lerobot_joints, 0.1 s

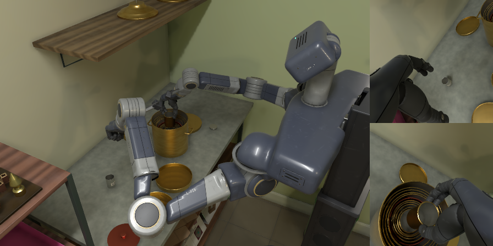R joints 18 78 -69 73 42 -82 50, 639 -73 193, 0 0 -100, 100 -4 0, 43, tips 15 18 124, 24 76 125, 6 76 125, -10 43 56, -22 42 51. L joints 58 86 -61 94 75 -84 18, 539 265 289, 0 0 -100, -97 25 0, 87, tips 15 4 125, 24 -98 126, 6 -98 125, -10 -40 66, -21 -39 60. Torso joints 524. Base. Camera -144 781 970, 51 -63 -58, -78 -62 -1
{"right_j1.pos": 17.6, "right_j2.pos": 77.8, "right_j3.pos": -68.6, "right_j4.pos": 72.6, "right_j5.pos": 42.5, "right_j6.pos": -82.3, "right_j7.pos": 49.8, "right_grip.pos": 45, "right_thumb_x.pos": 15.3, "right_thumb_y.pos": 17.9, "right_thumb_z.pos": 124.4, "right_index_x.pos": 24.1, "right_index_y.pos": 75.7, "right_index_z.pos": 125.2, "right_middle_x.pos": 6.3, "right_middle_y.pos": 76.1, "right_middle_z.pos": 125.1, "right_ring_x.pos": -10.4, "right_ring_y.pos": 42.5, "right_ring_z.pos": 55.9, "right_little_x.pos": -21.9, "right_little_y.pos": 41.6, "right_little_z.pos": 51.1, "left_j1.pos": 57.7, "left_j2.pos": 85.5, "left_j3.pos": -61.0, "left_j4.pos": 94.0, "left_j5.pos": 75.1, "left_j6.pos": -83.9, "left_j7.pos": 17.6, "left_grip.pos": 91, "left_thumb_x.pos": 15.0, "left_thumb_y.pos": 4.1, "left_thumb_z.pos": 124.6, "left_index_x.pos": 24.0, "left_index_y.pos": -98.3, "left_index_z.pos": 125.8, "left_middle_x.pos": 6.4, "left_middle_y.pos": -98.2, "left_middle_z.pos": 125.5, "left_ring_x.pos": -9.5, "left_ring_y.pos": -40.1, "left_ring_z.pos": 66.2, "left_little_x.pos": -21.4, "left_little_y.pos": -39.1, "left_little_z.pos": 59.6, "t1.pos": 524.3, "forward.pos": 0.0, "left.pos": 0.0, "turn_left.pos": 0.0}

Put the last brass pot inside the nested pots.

{"right_j1.pos": 18.6, "right_j2.pos": 74.5, "right_j3.pos": -71.3, "right_j4.pos": 72.7, "right_j5.pos": 40.7, "right_j6.pos": -78.6, "right_j7.pos": 51.1, "right_grip.pos": 29, "right_thumb_x.pos": 17.3, "right_thumb_y.pos": 43.0, "right_thumb_z.pos": 118.4, "right_index_x.pos": 22.4, "right_index_y.pos": 64.5, "right_index_z.pos": 123.2, "right_middle_x.pos": 6.3, "right_middle_y.pos": 63.2, "right_middle_z.pos": 121.2, "right_ring_x.pos": -10.1, "right_ring_y.pos": 42.2, "right_ring_z.pos": 56.0, "right_little_x.pos": -21.5, "right_little_y.pos": 41.3, "right_little_z.pos": 51.3, "left_j1.pos": 57.7, "left_j2.pos": 85.5, "left_j3.pos": -61.0, "left_j4.pos": 94.1, "left_j5.pos": 75.1, "left_j6.pos": -83.9, "left_j7.pos": 17.6, "left_grip.pos": 91, "left_thumb_x.pos": 15.1, "left_thumb_y.pos": 5.0, "left_thumb_z.pos": 125.0, "left_index_x.pos": 24.1, "left_index_y.pos": -98.3, "left_index_z.pos": 125.8, "left_middle_x.pos": 6.3, "left_middle_y.pos": -98.4, "left_middle_z.pos": 125.5, "left_ring_x.pos": -9.6, "left_ring_y.pos": -40.4, "left_ring_z.pos": 65.6, "left_little_x.pos": -21.2, "left_little_y.pos": -39.2, "left_little_z.pos": 59.9, "t1.pos": 524.6, "forward.pos": 0.1, "left.pos": -0.1, "turn_left.pos": 0.0}
